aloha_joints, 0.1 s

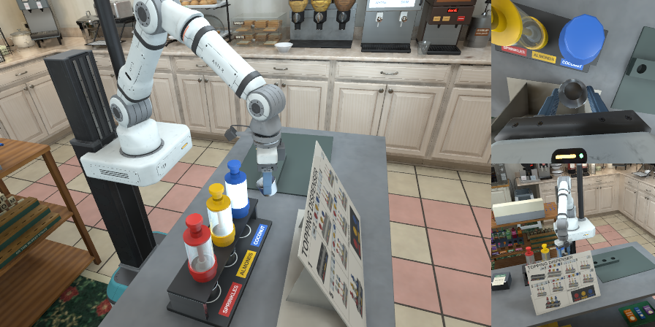R joints 19 34 90 -1 56 143, 608 -189 205, -1 -1 -100, -31 95 0, 52. Torso joints 546. Base. Camera 799 -819 690, -31 78 -54, 94 33 -6
[0.330, 0.594, 1.578, -0.010, 0.976, 2.503, 0.48, 0.546, 0.000, 0.000, 0.000]

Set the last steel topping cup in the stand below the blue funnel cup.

[0.383, 0.653, 1.566, 0.010, 0.923, 2.508, 0.42, 0.546, 0.000, 0.000, 0.000]
